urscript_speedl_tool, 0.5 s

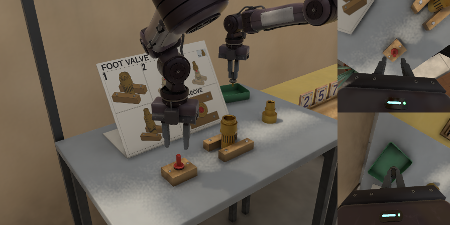R 239 452 1250, 0 100 0, 89 -1 -46, 12. L -1 444 729, 0 100 0, 96 0 -27, 40. Base. Camera 552, -2 44 90, 100 5 0

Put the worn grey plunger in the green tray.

speedl(in_tool([0.000, 0.000, 0.078, 0.00, 0.00, 0.00]), a=5) # right
rq_move(255) # right
speedl(in_tool([0.005, 0.005, 0.088, 0.00, 0.00, 0.00]), a=5) # left
rq_move(161) # left
set_base([0.000, 0.000, 0.000])
